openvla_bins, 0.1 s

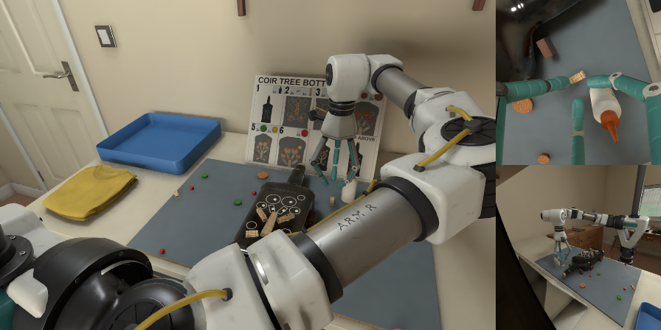R 229 44 804, 6 83 55, 98 -17 13, 24, tips 0 -18 199, 16 9 200, -16 9 200. Camera 576, -7 -83 -55

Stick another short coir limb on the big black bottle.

128 129 129 128 128 128 35 128 128 128 128 128 128 128 128 128
